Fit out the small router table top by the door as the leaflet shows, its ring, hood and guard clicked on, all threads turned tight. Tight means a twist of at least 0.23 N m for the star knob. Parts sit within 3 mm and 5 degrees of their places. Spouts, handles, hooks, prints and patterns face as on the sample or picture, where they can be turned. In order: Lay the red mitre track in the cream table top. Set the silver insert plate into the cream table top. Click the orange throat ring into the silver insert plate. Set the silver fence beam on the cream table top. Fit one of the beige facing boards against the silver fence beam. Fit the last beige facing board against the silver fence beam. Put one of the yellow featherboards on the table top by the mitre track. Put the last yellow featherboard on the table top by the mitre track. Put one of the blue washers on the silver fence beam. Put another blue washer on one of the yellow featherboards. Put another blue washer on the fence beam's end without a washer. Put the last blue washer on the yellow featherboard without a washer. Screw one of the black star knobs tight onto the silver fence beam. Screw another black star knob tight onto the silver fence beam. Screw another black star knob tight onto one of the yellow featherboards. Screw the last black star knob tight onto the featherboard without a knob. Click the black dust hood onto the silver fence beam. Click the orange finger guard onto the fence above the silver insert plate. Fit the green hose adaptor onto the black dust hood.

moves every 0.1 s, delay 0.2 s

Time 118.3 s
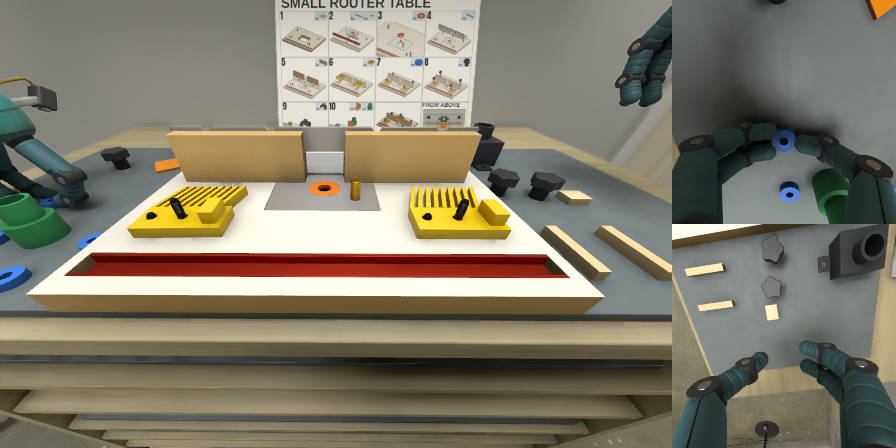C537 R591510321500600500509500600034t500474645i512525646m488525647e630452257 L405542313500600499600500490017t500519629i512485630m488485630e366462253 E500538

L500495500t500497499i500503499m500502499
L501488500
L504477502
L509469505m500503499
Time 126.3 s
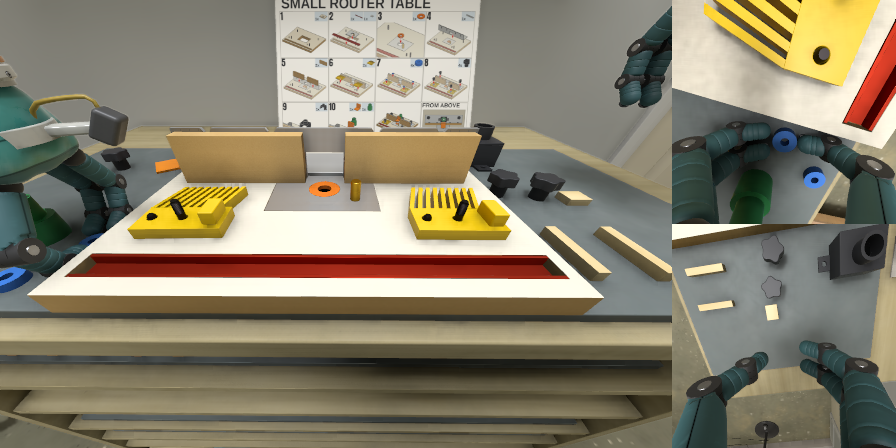C537 R591510321500600500509500600034t500474645i512525646m488525647e630453257 L435542293500600498525498403024t500521629i512480631m488480630e370468261 E500538

Lt500498500i500505500m500505500
Lt500497500i500505500m500505500
Lt500501500i500501500m500501500
Lt500499499i500501499m500501499
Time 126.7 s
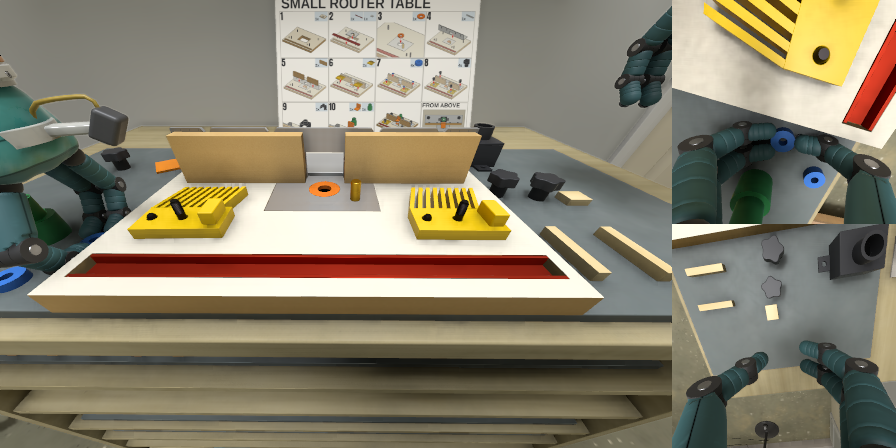C537 R591510321500600500509500600034t500474645i512525646m488525647e630453257 L435542293500600498525498403017t500519630i512485631m488484631e370468261 E500538

Lt500497497i500502498m500502498
hold
Lt500495498i500503499m500504499
Lt500496499
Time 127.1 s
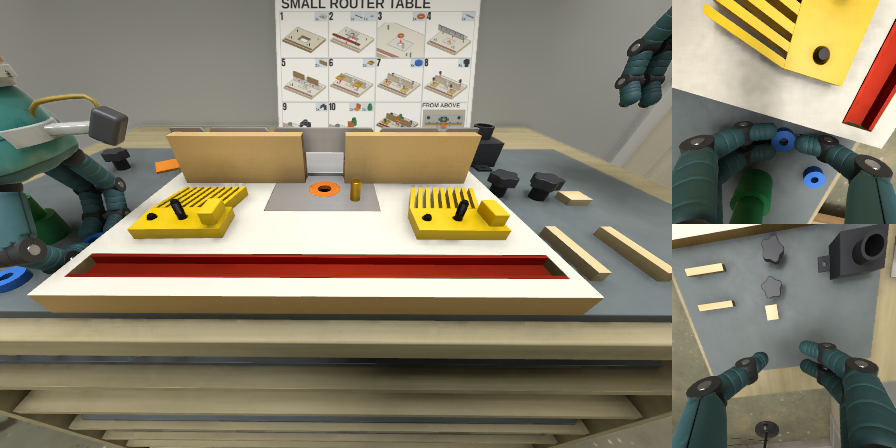C537 R591510321500600500509500600034t500474645i512525646m488525647e630453257 L435542293500600498525498403016t500519629i512485631m488485630e370468261 E500538

hold
Li500504498m500504498
hold
L500496500
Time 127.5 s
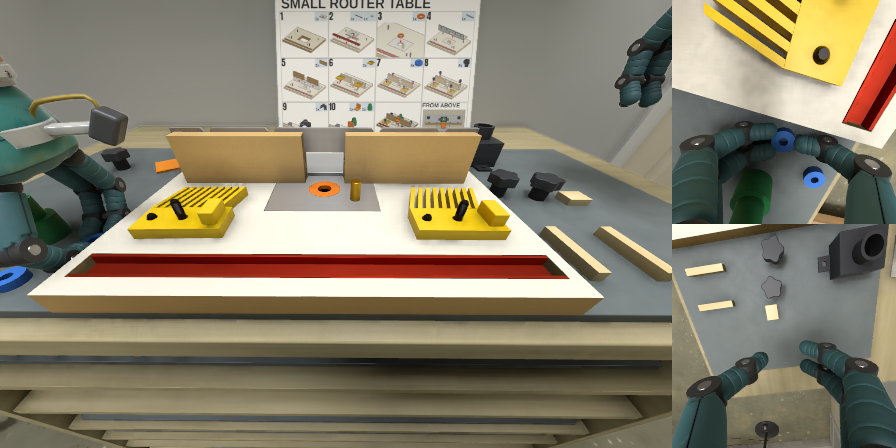C537 R591510321500600500509500600034t500474645i512525646m488525647e630453257 L435542293500600498525498403016t500518629i512485631m488485631e370468261 E500538

L500490500
L501482500500501500500
L504475500
L513468501500504500500e507487511
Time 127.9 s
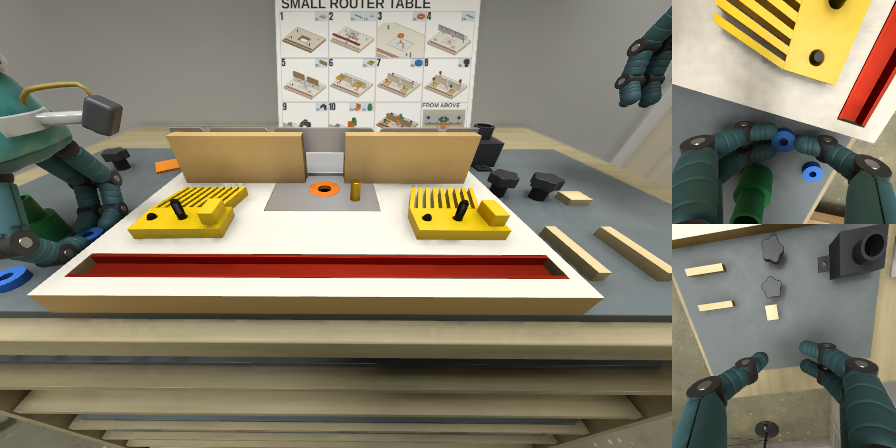C537 R591510321500600500509500600034t500474645i512525646m488525647e630453257 L435539293500600498524498403016t500518629i512486631m488485631e370467261 E500538

L524465501500507500500
L537471501500510501500
L545481502500513501500
L543493502500512500500
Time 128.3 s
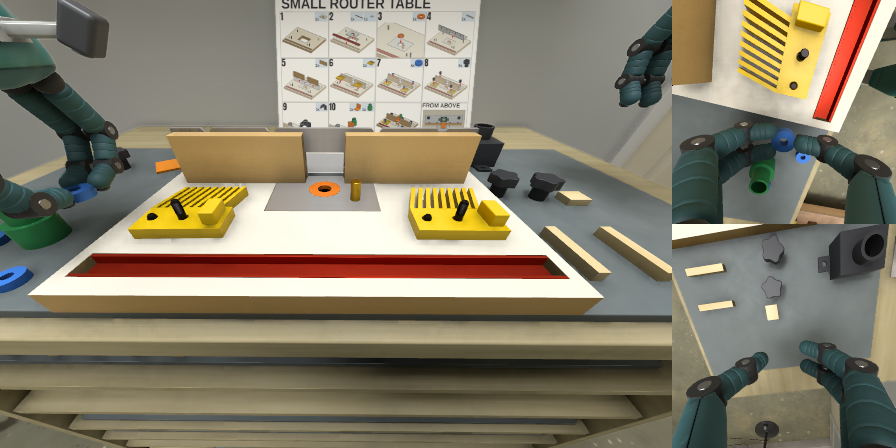C537 R591510321500600500509500600034t500474645i512525646m488525647e630453257 L443525294500600499517499401016t500518629i512486631m488485631e373462265 E500538

L535502501500510500500
L522507501500506500500
L510508501500503500500
L503506500
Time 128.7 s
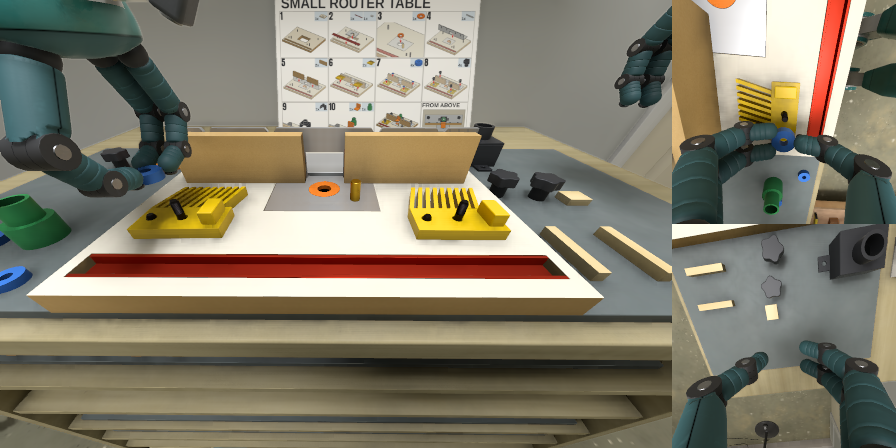C537 R591510321500600500509500600034t500474645i512525646m488525647e630453257 L460523294499600499500499400016t500518629i512486631m488485631e386467280 E500538

hold
hold
L500500500
hold
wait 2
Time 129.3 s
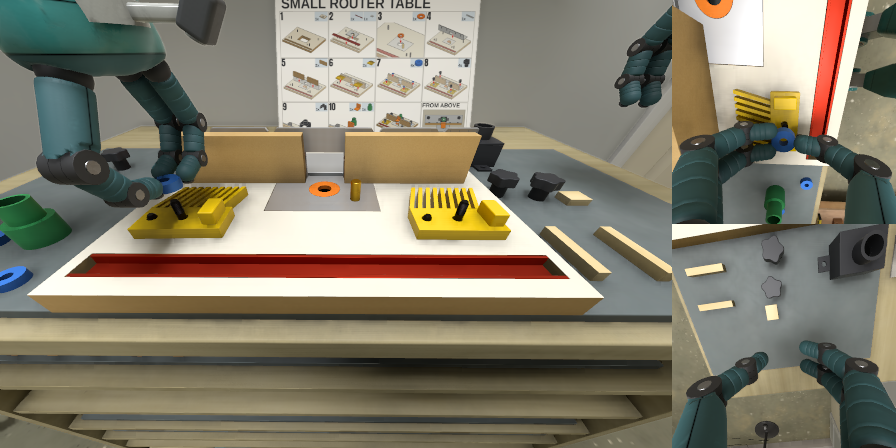C537 R591510321500600500509500600034t500474645i512525646m488525647e630453257 L461525295499600499499499400016t500518629i512486631m488485631e388469282 E500538

L500502499
L500503498501500501500
L501505499
L500506500
L500507500
L500507500
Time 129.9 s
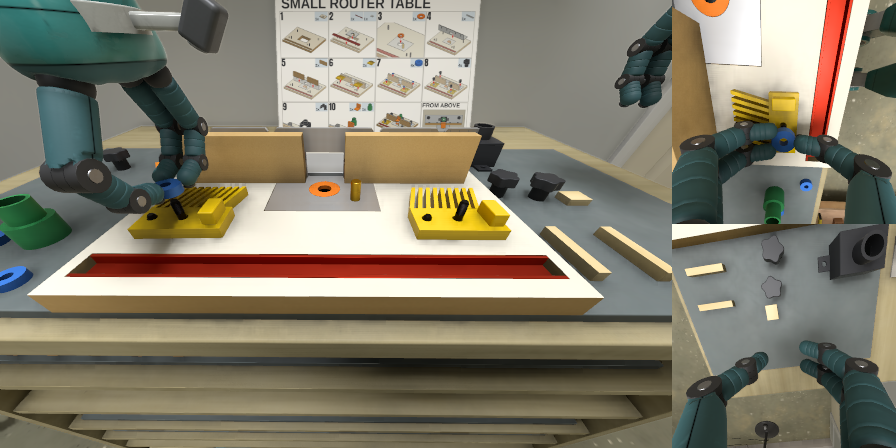C537 R591510321500600500509500600034t500474645i512525646m488525647e630453257 L461526294498600500499500400016t500518629i512486631m488485631e389470282 E500538

L500508500
L500509500
L500509500
L500508500t500498499i500503499m500503498
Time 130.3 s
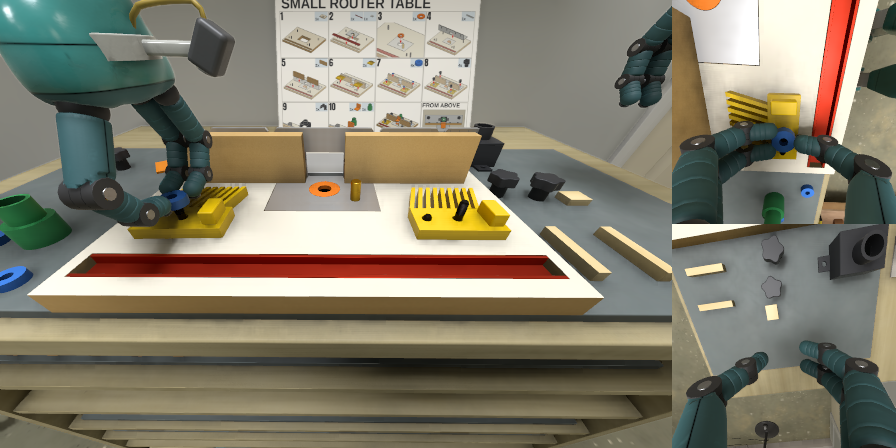C537 R591510321500600500509500600034t500474645i512525646m488525647e630453257 L461529294498600500499500400016t500518629i512486631m488485631e389472282 E500538

L500505500t500499500i500501500m500501500
Lt500501500i500499500m500499500
Lt500502500i500498500m500498500
Lt500503500i500496500m500496500
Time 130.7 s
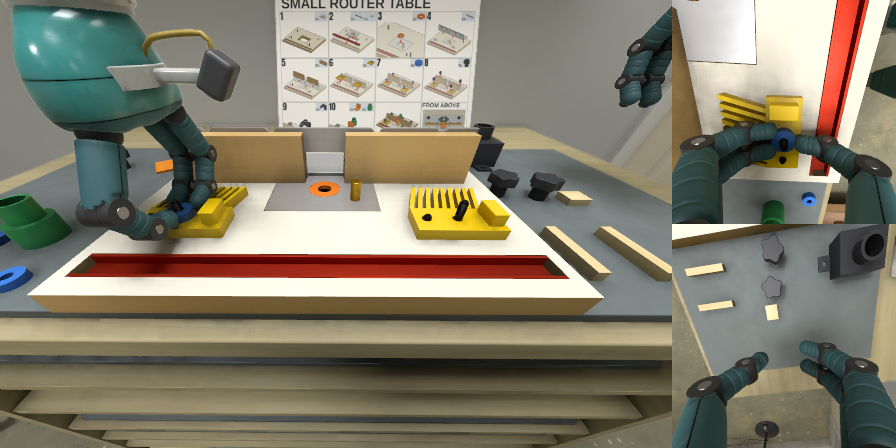C537 R591510321500600500509500600034t500474645i512525646m488525647e630453257 L461533294498600500499500400016t500519629i512486631m488485631e389474281 E500538

Lt500505500i500495500m500495500
Lt500505500i500493500m500493500
Lt500503500
hold
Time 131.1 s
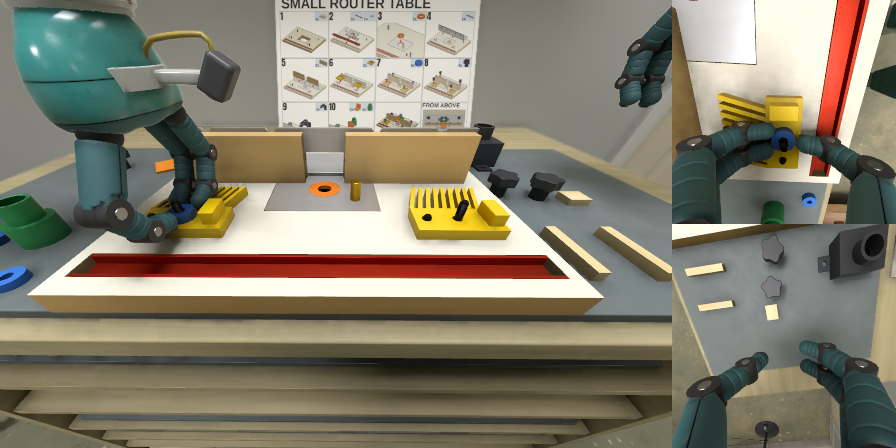C537 R591510321500600500509500600034t500474645i512525646m488525647e630453257 L461533294498600500499500400022t500521630i512482631m488482631e389474281 E500538

hold
hold
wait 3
L500494500
L499488500
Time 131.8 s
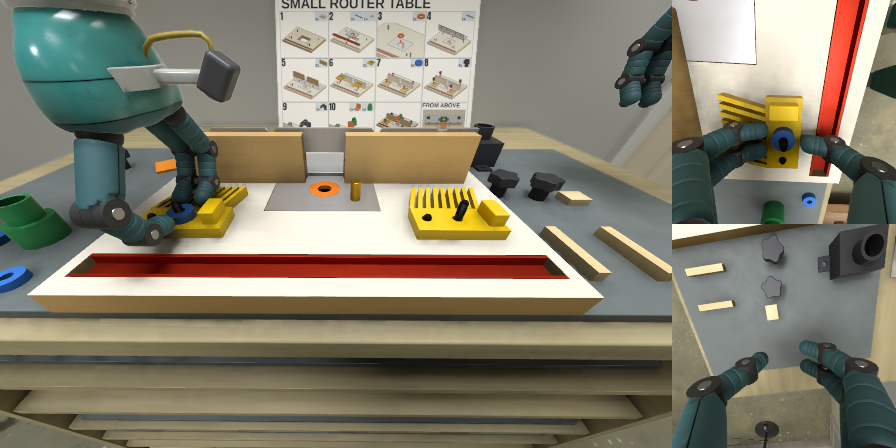C537 R591510321500600500509500600034t500474645i512525646m488525647e630453257 L461533294498600500499500400031t500525630i512477631m488476631e389474281 E500538

L494479500500498500500
L487473500500494500500e488478493
L474474500500487500500
L461480500500480499500
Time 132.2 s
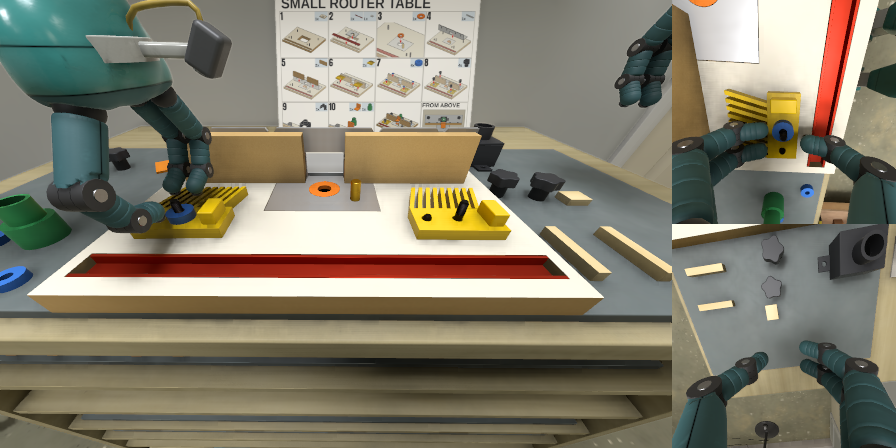C537 R591510321500600500509500600034t500474645i512525646m488525647e630453257 L460528294498600500500500400031t500525630i512477631m488476631e388471281 E500538

L449488500500474499500
L442494501499471500500
L441501501499471500500
L442505501500471500500
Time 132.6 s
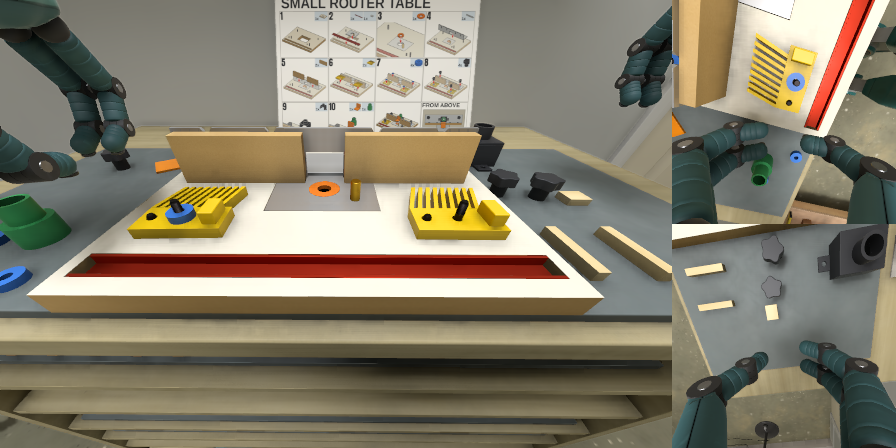C537 R591510321500600500509500600034t500474645i512525646m488525647e630453257 L444519294499600500528500404031t500525630i512477631m488476631e375460268 E500538

L445509500500472500500
L450512500500475500500
L460515501500480500500
L471517501500486500500
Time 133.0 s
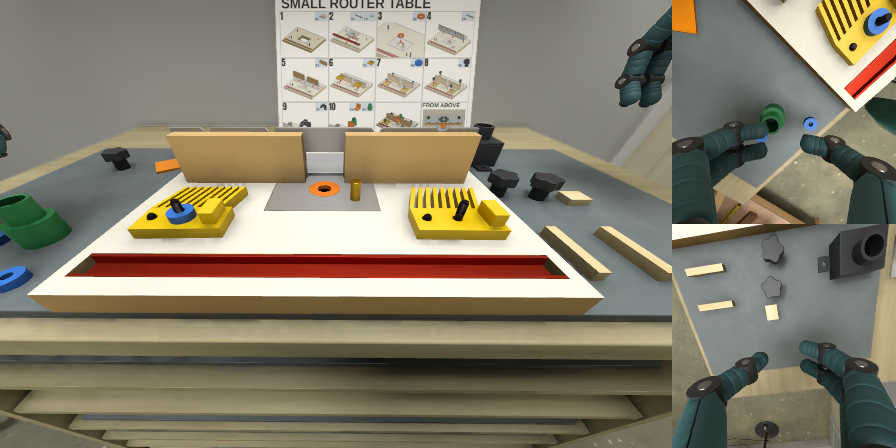C537 R591510321500600500509500600034t500474645i512525646m488525647e630453257 L419520294500600499566499425031t500525630i512477631m488476631e364450247 E500538

L485522500500493500500
L495526500
L500522501
L500515500
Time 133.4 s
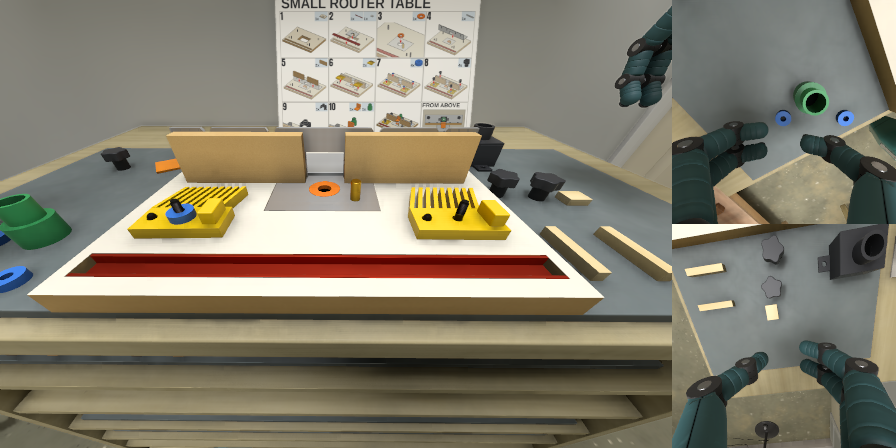C537 R591510321500600500509500600034t500474645i512525646m488525647e630453257 L406528294501600498581499441031t500525630i512477631m488476631e362447239 E500538

L500507500
L500503500
hold
hold
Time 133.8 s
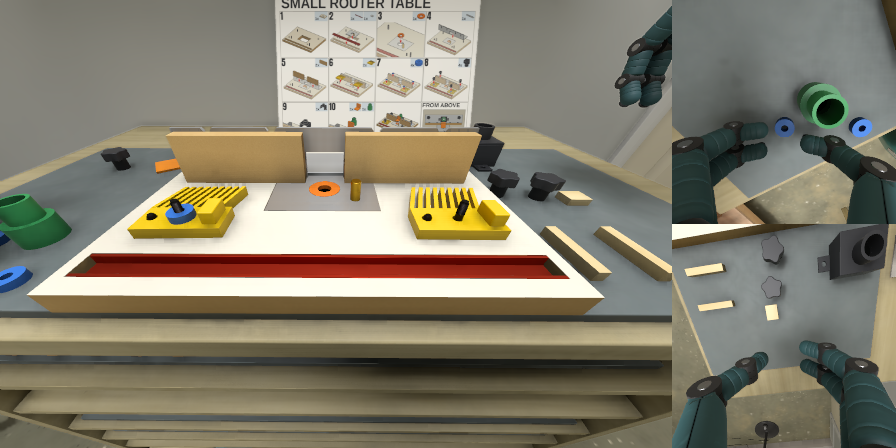C537 R591510321500600500509500600034t500474645i512525646m488525647e630453257 L406535294501600498581499441031t500525630i512477631m488476631e362450241 E500538

hold
L501504500500499501500
L501508500
L501511499
L500513500e500503504
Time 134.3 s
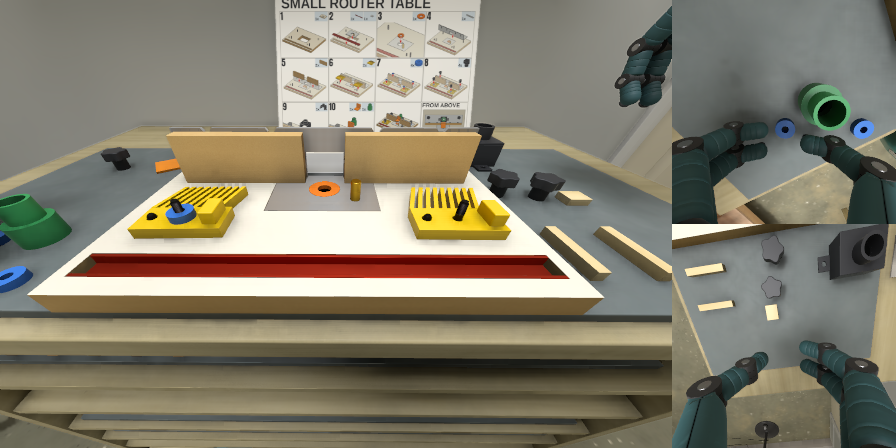C537 R591510321500600500509500600034t500474645i512525646m488525647e630453257 L406536295500600499581499441031t500525630i512477631m488476631e362451241 E500538

L500512500
L501508500
L500504500
hold
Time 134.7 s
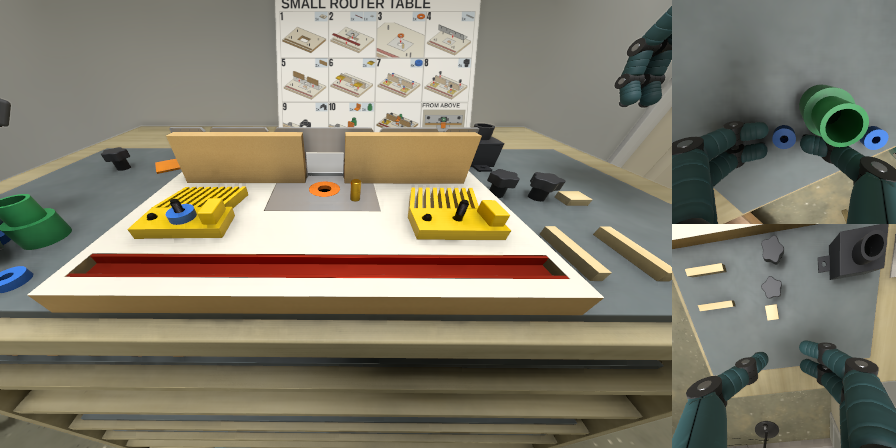C537 R591510321500600500509500600034t500474645i512525646m488525647e630453257 L406541295500600498581499442031t500525630i512477631m488476631e363453243 E500538

Lt500494500i500504500m500504500
Lt500493500i500505500m500505500
R500500500
Li500505500m500505500
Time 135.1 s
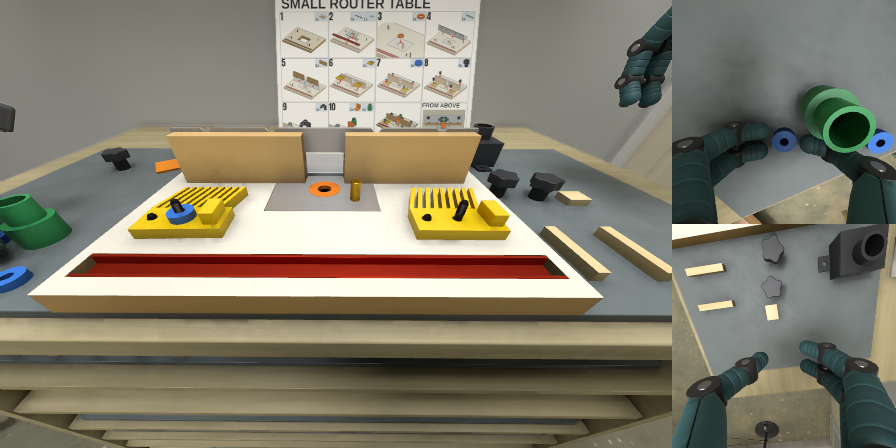C537 R591510321500600500509500600034t500474645i512525646m488525647e630453257 L406542295500600499581500442027t500522630i512478631m488478631e363454243 E500538

Lt500498500i500505500m500505500
Li500505500m500505500
Lt500501500i500505500m500505500
Li500501500m500501500
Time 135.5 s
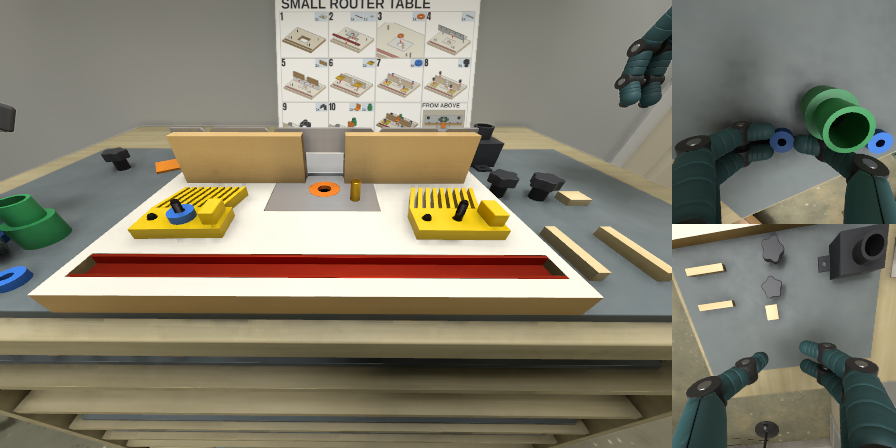C537 R591510321500600500509500600034t500474645i512525646m488525647e630453257 L406542295500600499581499442017t500518630i512483631m488483631e363454243 E500538

Lt500499499i500501499m500501499
Lt500496498i500502499m500501499
hold
Lt500496498i500503499m500503499
hold
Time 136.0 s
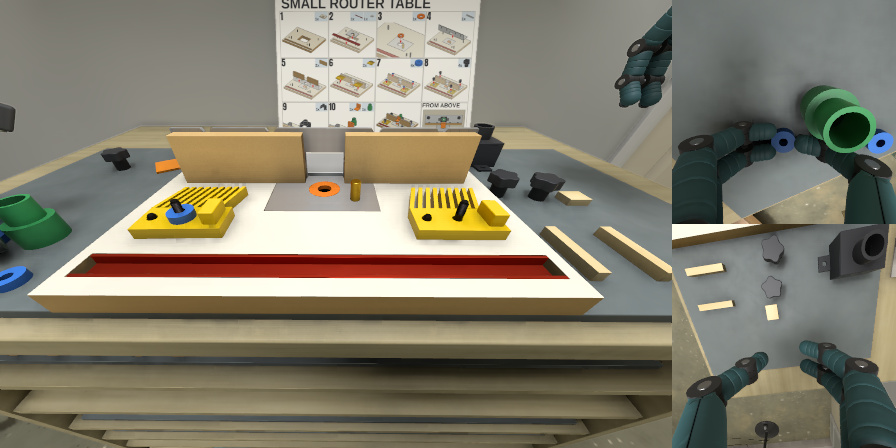C537 R591510321500600500509500600034t500474645i512525646m488525647e630453257 L406542295500600498581499442016t500518629i512485630m488485631e363454243 E500538

hold
L500495500t500497499i500504499
L500488500
L500477500
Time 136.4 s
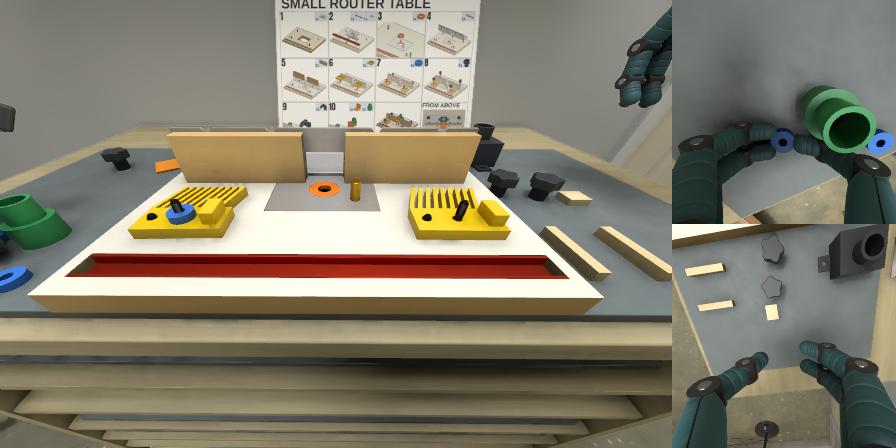C537 R591510321500600500509500600034t500474645i512525646m488525647e630453257 L406542295500600499581499442015t500517629i512485630m488485631e363454243 E500538

L500468500
L501464500
L504466501500499500500
L516473505500497500500
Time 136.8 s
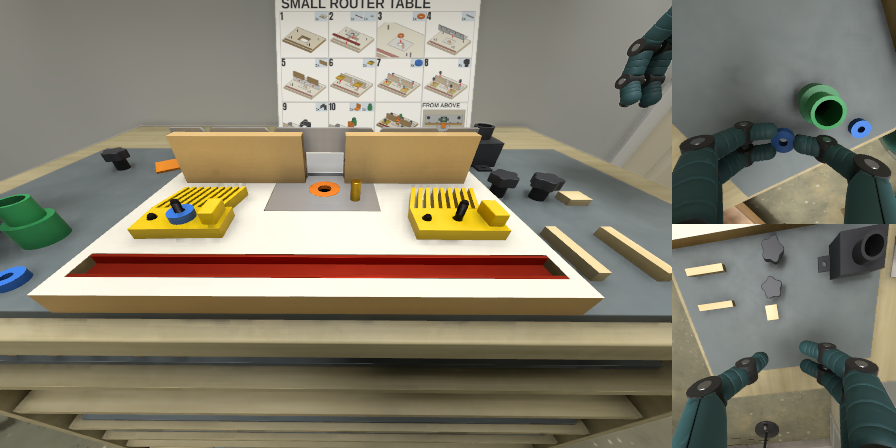C537 R591510321500600500509500600034t500474645i512525646m488525647e630453257 L406533295500600499581500442015t500517629i512485631m488485631e363449241 E500538

L530481509500496500500
L545486514500494500500
L554487518500493500500e518523551
L559488519500492500500e526523557
